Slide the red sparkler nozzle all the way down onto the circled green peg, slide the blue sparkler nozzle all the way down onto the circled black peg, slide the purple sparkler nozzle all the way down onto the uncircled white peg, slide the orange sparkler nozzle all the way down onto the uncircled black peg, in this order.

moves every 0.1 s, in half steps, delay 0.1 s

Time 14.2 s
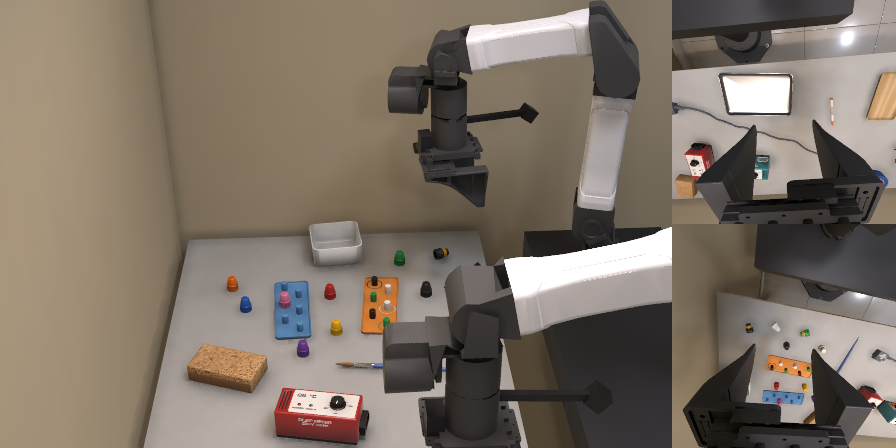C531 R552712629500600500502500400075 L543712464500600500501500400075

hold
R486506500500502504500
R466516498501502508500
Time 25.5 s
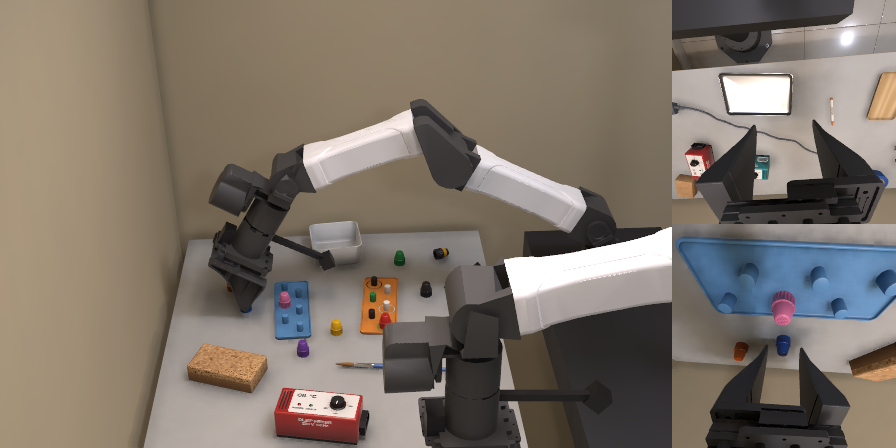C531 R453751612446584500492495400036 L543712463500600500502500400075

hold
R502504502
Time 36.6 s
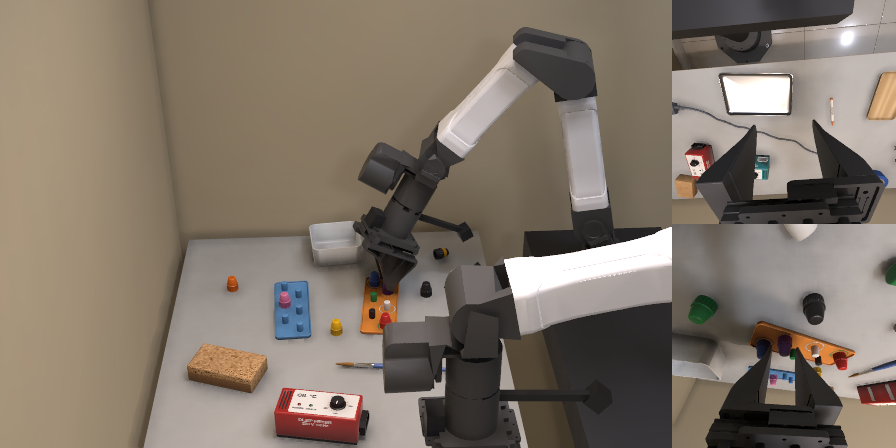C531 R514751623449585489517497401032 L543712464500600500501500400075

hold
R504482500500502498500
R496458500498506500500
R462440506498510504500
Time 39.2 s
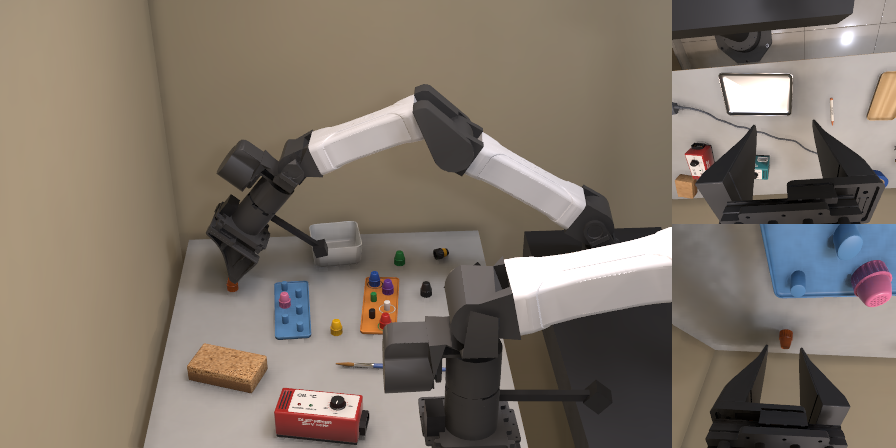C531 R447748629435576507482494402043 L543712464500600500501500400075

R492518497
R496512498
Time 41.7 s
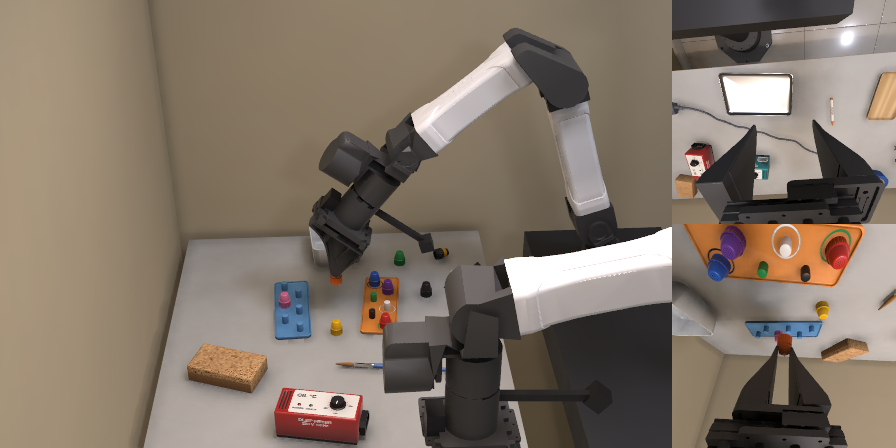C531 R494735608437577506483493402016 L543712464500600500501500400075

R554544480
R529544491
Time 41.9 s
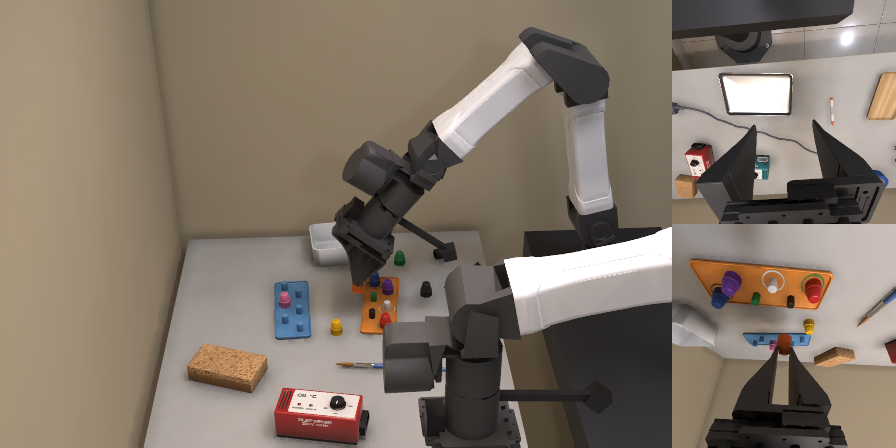C531 R502738605437577506483493402016 L543712464500600500501500400075

R512532497
R502516498
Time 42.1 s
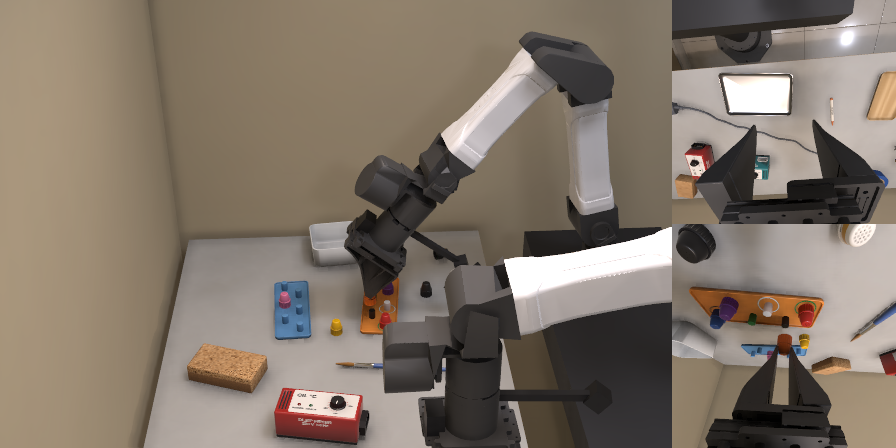C531 R506743604437578506483493402016 L543712464500600500501500400075

hold
hold
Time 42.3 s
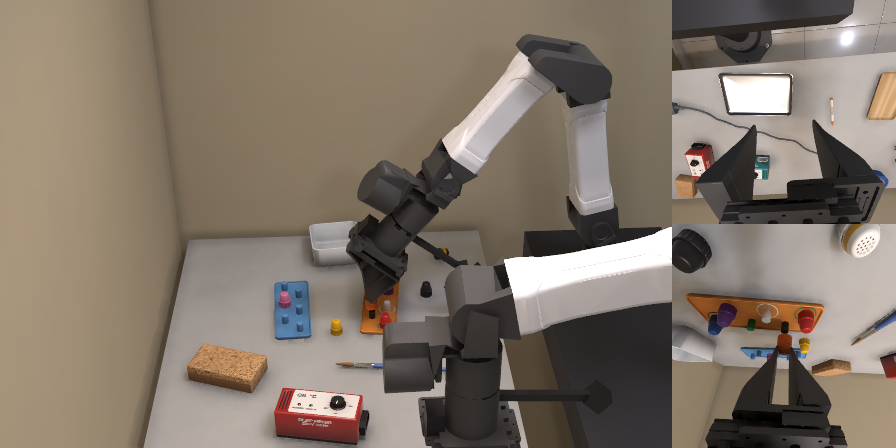C531 R506744604436577506483493402016 L543712463500600500502500400075

hold
R504508502
R506508503
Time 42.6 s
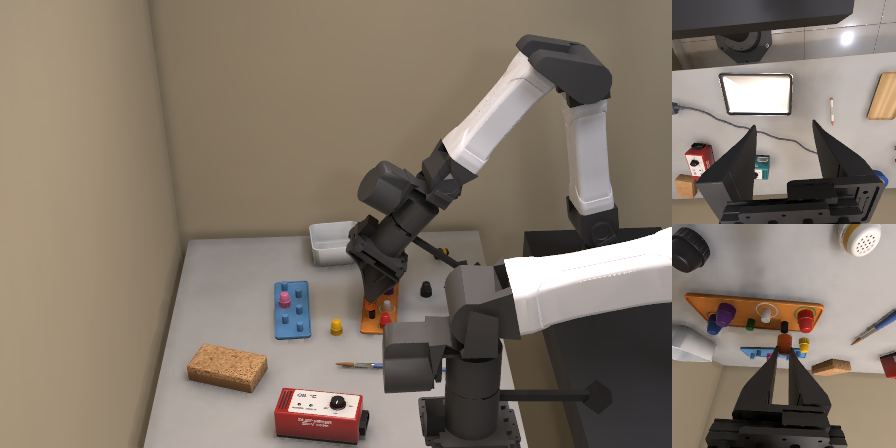C531 R506744604436577506483493402016 L543712464500600500501500400075

R506508501500500498500
hold
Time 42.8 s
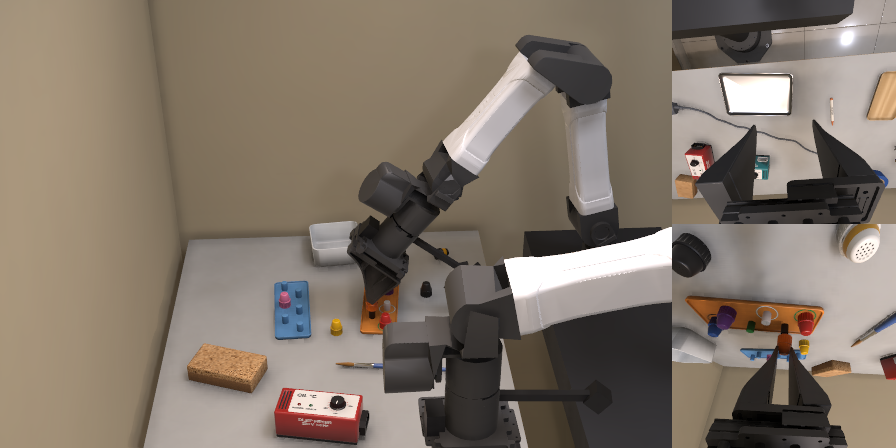C531 R507745604437577506483493402016 L543712464500600500501500400075

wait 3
R500504502
R500512502
R500520502
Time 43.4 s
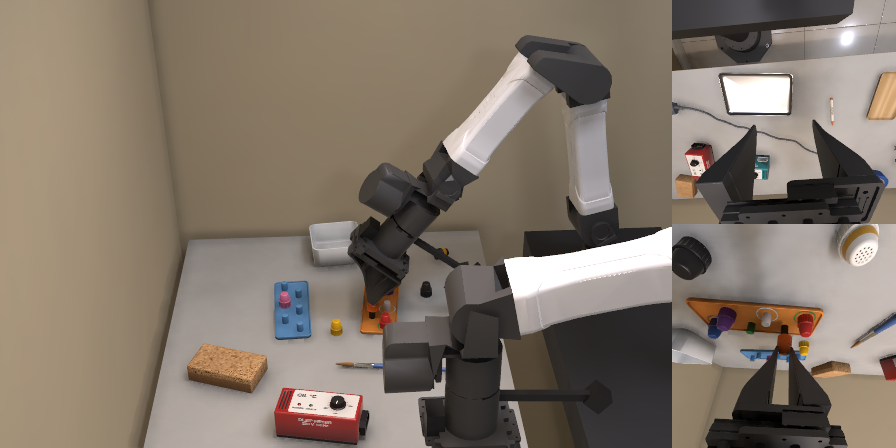C531 R507745604437577506483493402016 L543712464500600500501500400075

R502526502
R502528500
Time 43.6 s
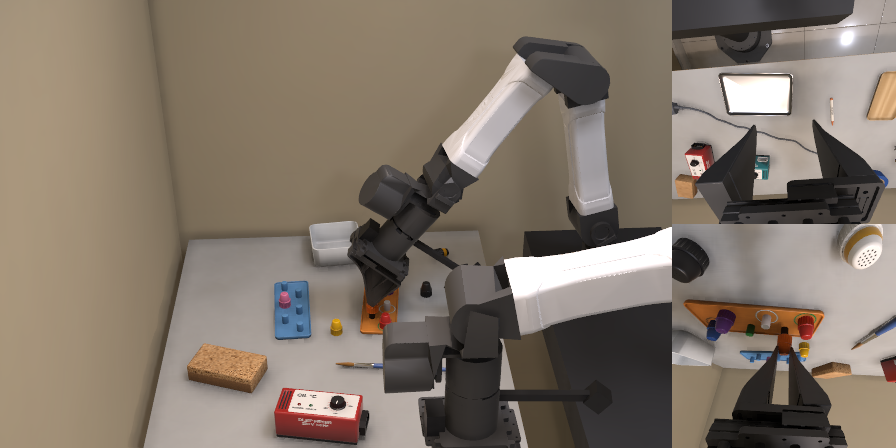C531 R506747604437577506483493402016 L543712464500600500502500400075

R502522500
hold
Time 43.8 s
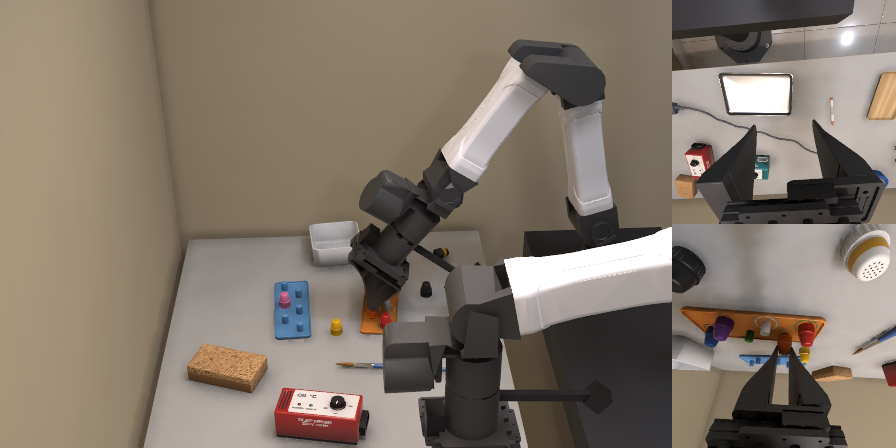C531 R507749604437577506483493402016 L543712463500600500502500400075

hold
hold
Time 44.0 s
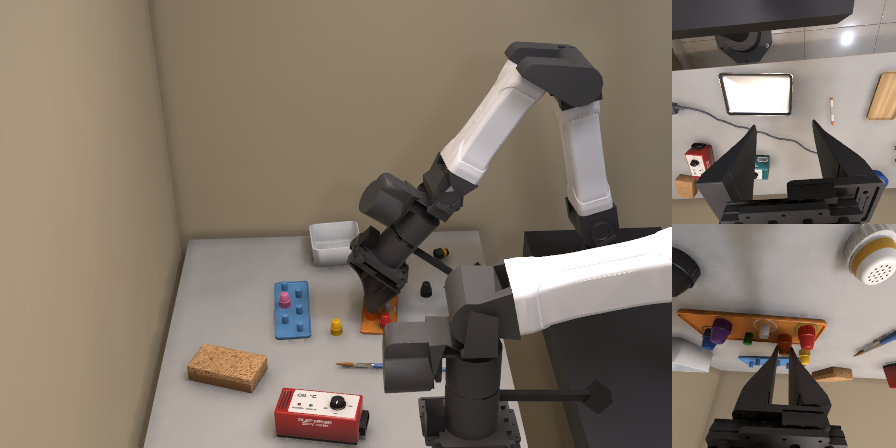C531 R506750604436577506483493402016 L543712464500600500501500400075

R504508502500500498516
hold
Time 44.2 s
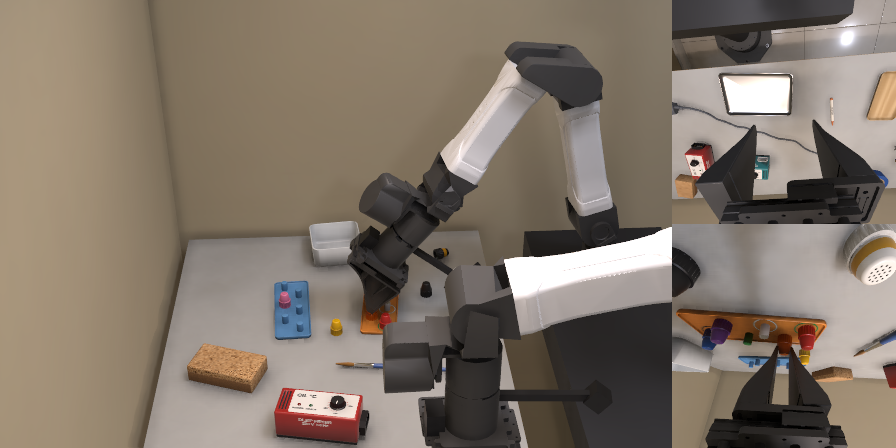C531 R506750604436577506483493402017 L543712464500600500501500400075

hold
hold
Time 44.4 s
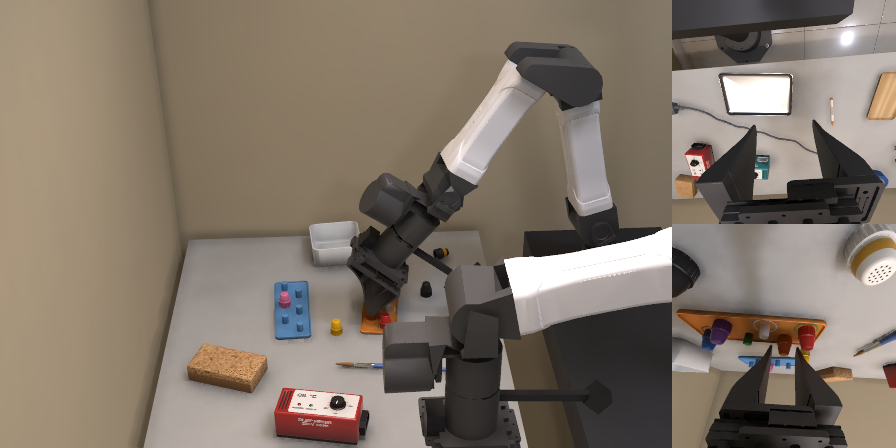C531 R506750604436577506483493402032 L543712464500600500501500400075

R504494502
R504472502
R504442500
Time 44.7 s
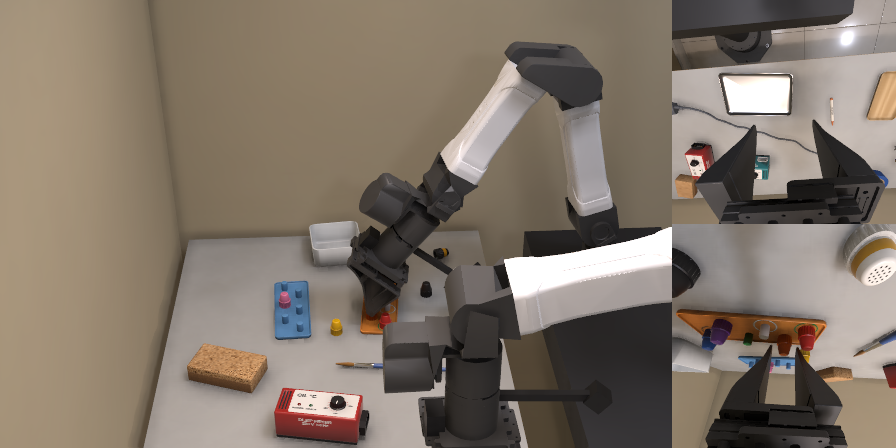C531 R506750604436577506483493402032 L543712464500600500501500400075

R504408500
R513398505500500502540
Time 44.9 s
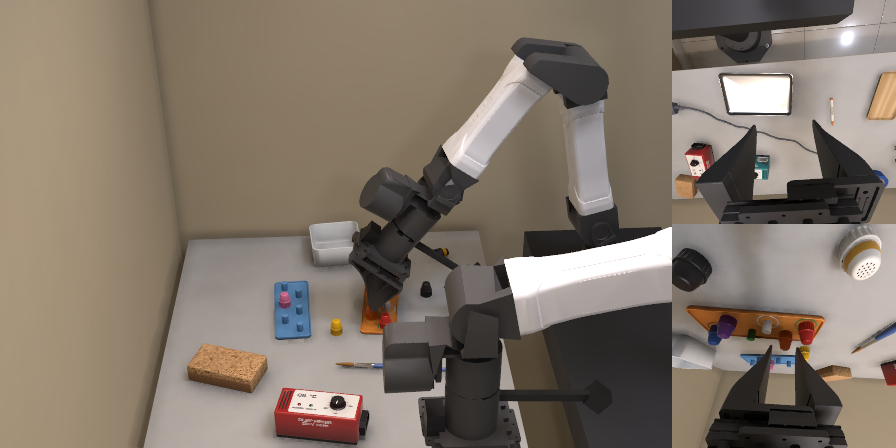C531 R507745604438578506483493402032 L543712463500600500502500400075

R529406507500500502540
R539428504500500500539
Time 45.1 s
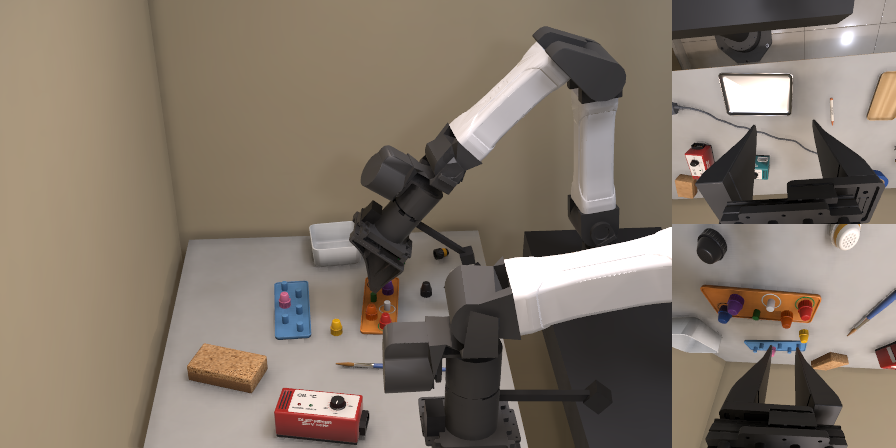C531 R508735605437577506482493402036 L543712464500600500501500400075

R539446504
R527466505
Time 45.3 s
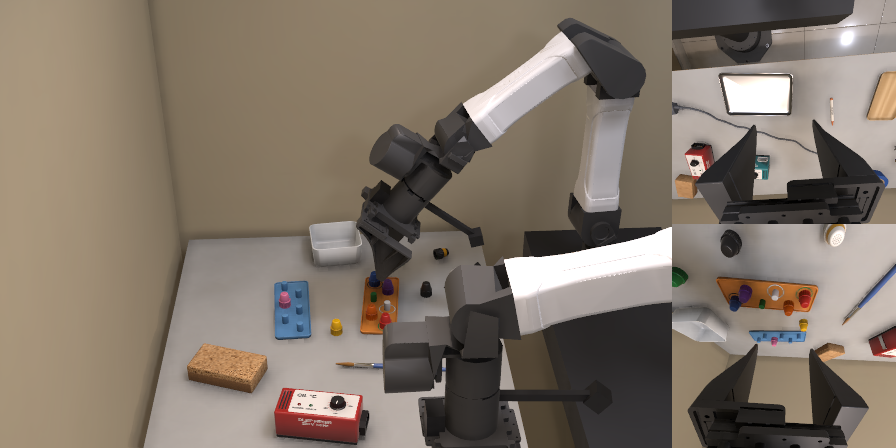C531 R512728605437577506483493402075 L543712463500600500502500400075

R514480502
hold
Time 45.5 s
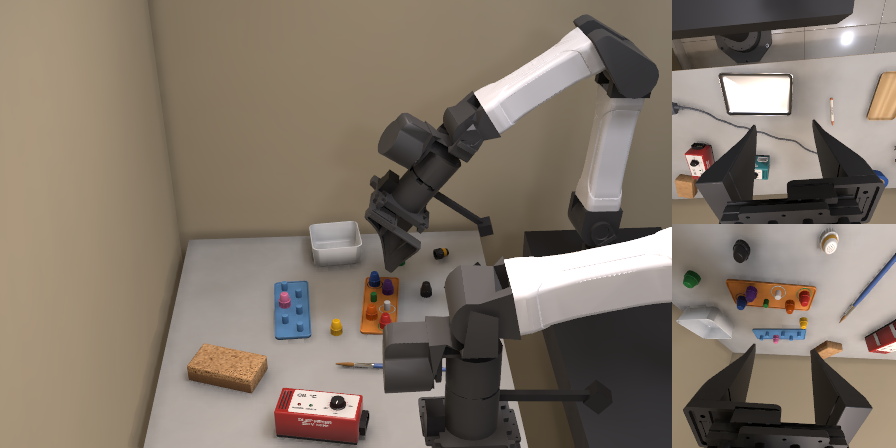C531 R515725606437578506482493402075 L543712464500600500501500400075

hold
hold
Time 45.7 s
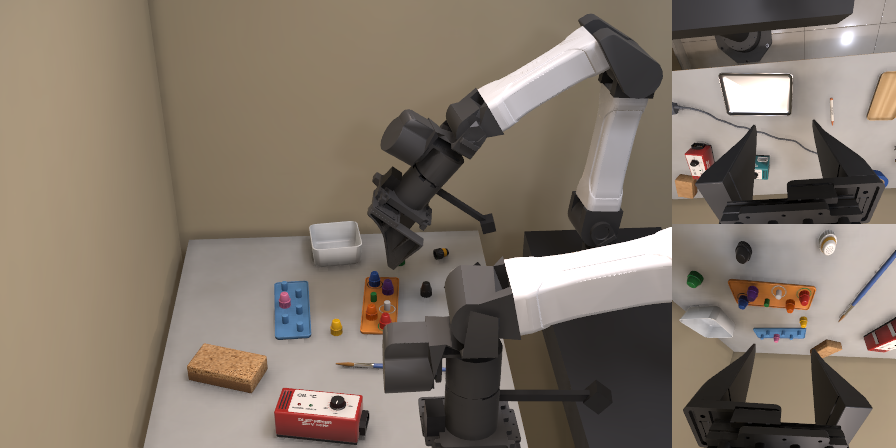C531 R516724605437578506483493402075 L543712464500600500502500400075

hold
hold
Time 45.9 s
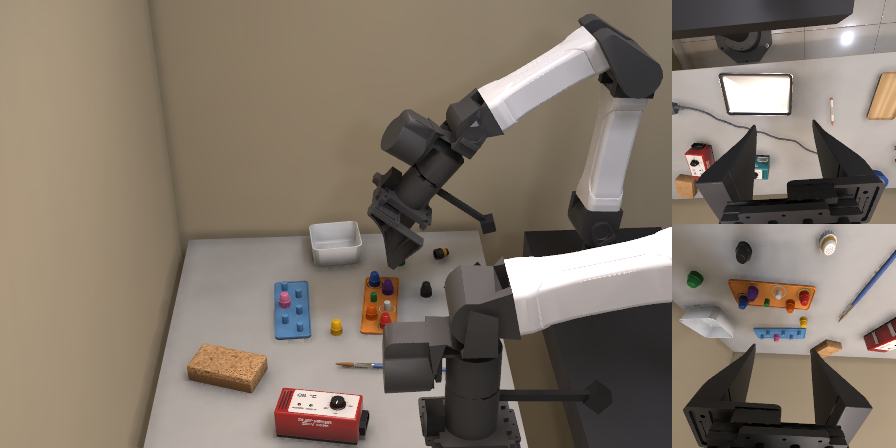C531 R516724606437578506483493402075 L543712464500600500501500400075

hold
hold
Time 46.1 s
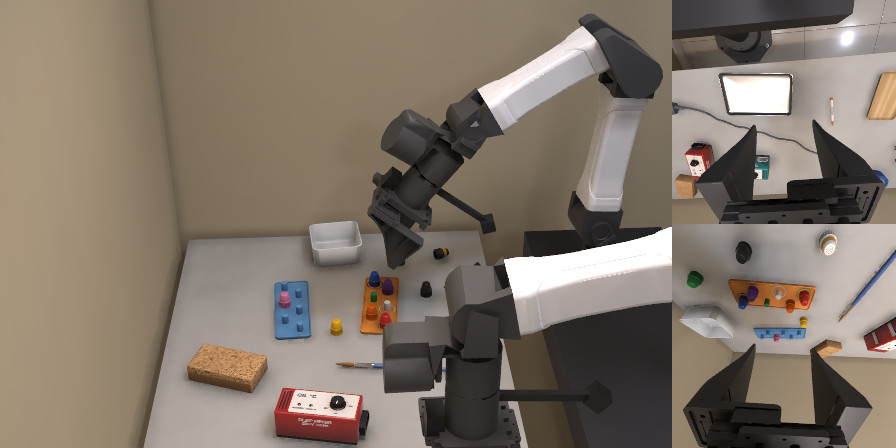C531 R516724606437578506483493402075 L543712464500600500501500400075

hold
hold
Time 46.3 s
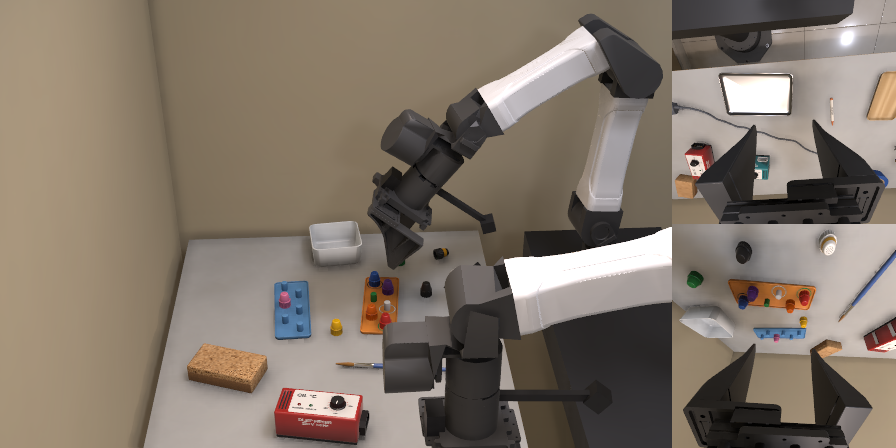C531 R516724606437578506483493402075 L543712464500600500501500400075

done
